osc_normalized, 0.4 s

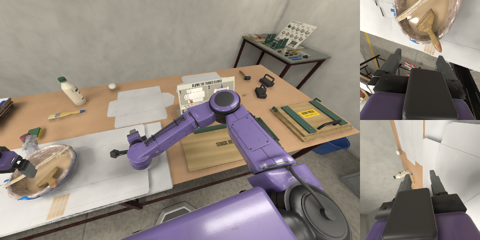R 502 100 1026, 82 19 -54, -53 -13 -84, 50. L 405 496 1109, 2 34 -94, -5 -94 -34, 94. Base. Head -17 50. Camera 124 -22 1545, 62 -19 -76, -29 -96 0

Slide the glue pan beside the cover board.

[0.000, 0.000, 0.000, 0.000, 0.000, 0.000, -0.07, 0.139, -0.081, -0.123, 0.000, 0.000, 0.020, -0.83, 0.001, 0.000, 0.001, 0.000, 0.000]
